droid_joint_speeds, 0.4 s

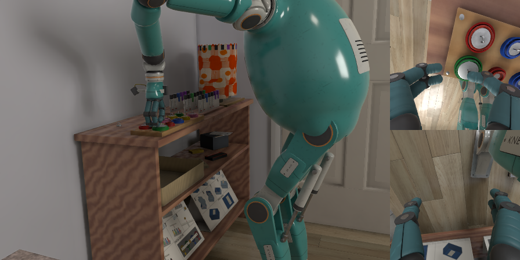R joints 12 6 -17 35 4 -24 -74, 107 -233 265, 0 1 -100, -3 100 1, 126, tips 0 -75 146, 12 74 147, -12 74 147. L joints 78 96 -87 130 -105 58 -14, 344 345 756, 1 -1 -100, 33 -94 1, 41, tips 0 29 127, 12 -29 131, -12 -29 131. Torso joints 417. Base. Camera -443 1325 995, 53 -82 -20, -84 -54 -3

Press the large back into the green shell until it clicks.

[-0.01, 0.00, 0.00, 0.03, -0.01, -0.02, 0.01, 0.00, 0.000, 0.000, 0.000, 0.000, 0.000, 0.000, 0.000, 0.000, 0.000, -0.06, -0.06, -0.02, -0.05, -0.07, -0.05, 0.03, 0.66, 0.000, 0.000, 0.000, 0.000, 0.000, 0.000, 0.000, 0.000, 0.000, -0.001, 0.000, 0.000, 0.000]
